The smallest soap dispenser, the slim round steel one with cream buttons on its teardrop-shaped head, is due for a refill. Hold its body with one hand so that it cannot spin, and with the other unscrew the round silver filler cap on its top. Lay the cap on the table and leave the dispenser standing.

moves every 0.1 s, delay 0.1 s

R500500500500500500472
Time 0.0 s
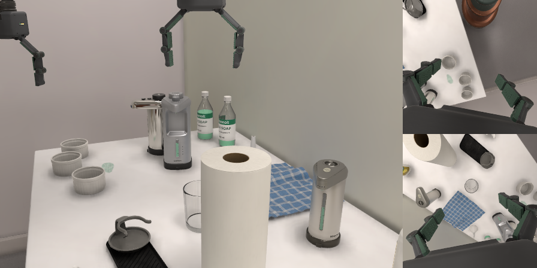C519 R502535456500600500402500521138e413477454 L379551491500600500402500521138e291499484

R503500499
R508501498500501500500
R519503496500502500500
R531506494500504500500
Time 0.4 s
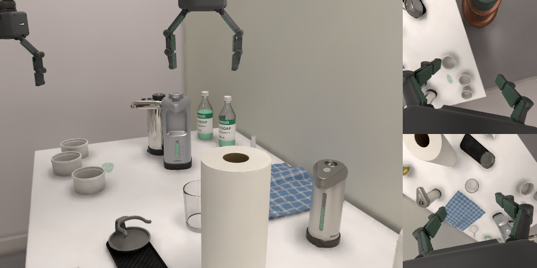C519 R503535456500600500402500521123e413477454 L379551491500600500402500521138e291499484

R544509491500505500500
R554512490500507500500
R561514488500507500500
R565516488500508500500e564509486
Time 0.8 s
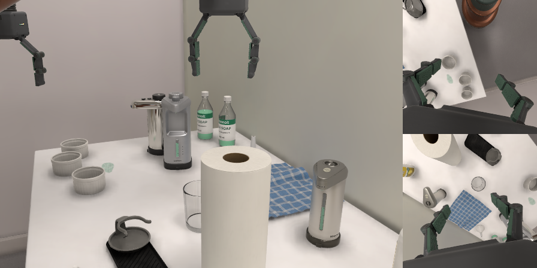C519 R516537454500600500404500526110e424479453 L379551491500600500402500521138e291500484

R566518487500507499500e565513484
R567520487501507499500e564515480
R566522487501507499500e564519477
R566524488501508499500e564519472
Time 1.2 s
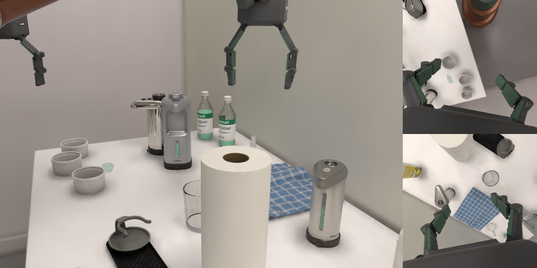C519 R536543451499600499406500533110e444483449 L379551491500600500402500521138e291499484

R565526488501508499500e564522468
R564529488501508499500
R560532488501507499500
R556534489501507499500
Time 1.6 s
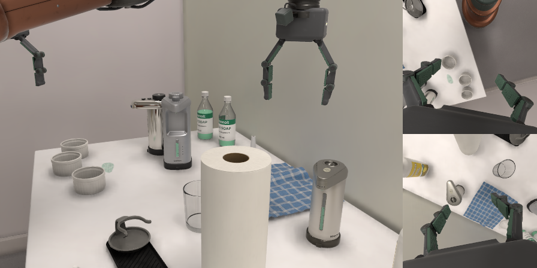C519 R555551448499600499409499541110e464489440 L379551491500600500402500521138e291499484

R549535491501507499500
R541535493501506499500
R531531495501505499500
R521524496501504499500
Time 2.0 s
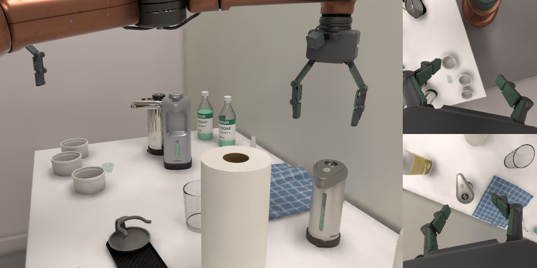C519 R570561445499600499412499547110e482498426 L379551491500600500402500521138e291499484

R512516498
hold
hold
R500501501
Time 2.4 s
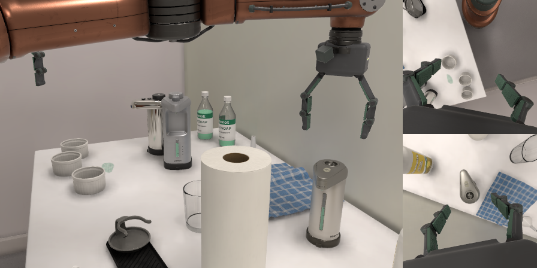C519 R574567444499600500413500550110e489503419 L379551491500600500402500521138e291499484

hold
hold
R499501500
R499506500
R500513500
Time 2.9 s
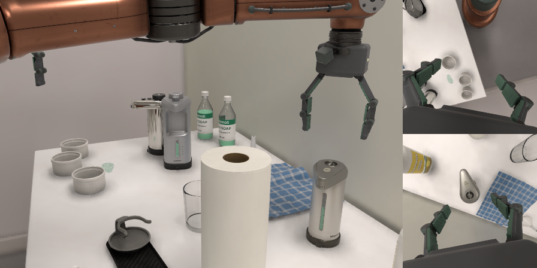C519 R574567444500600500413500550110e489504419 L379551491500600500402500521138e291499484

R500524500
R501534499
R500541499
R500544498
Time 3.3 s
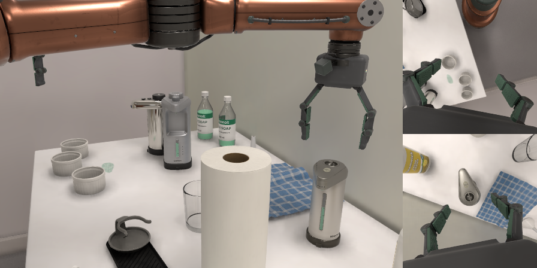C519 R575574444500600500413500550110e488507419 L379551491500600500402500521138e291499484

R499544499
R500541500500500499460
R500535500500500499460
R500527500500500499460
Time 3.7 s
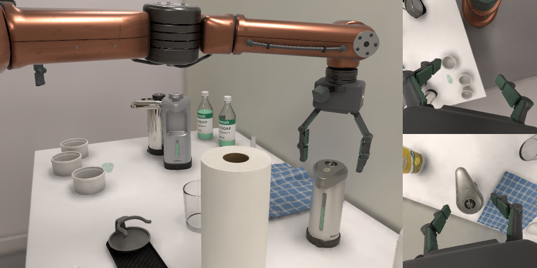C519 R575587444500600500413500550108e489514420 L379551491500600500402500521138e291499484

R499516500500500500460
R499508499500500500460
R499502500500500500460
R500500499500500500460
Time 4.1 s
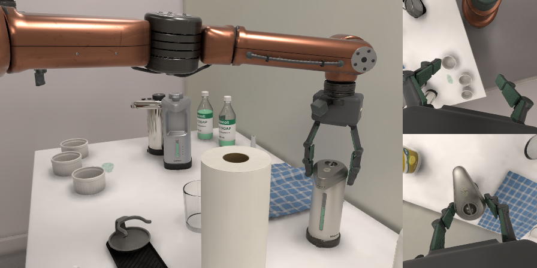C519 R575593444500600500413500550075e489518419 L379551491500600500402500521138e291499484

R500500500500500500490
R500500500500500500490
R500500500500500500490
hold
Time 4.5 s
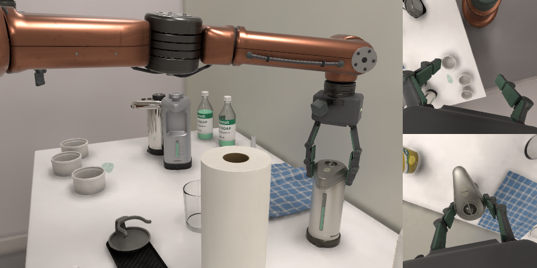C519 R575593444500600500413500550074e489518419 L379551491500600500402500521138e291499484

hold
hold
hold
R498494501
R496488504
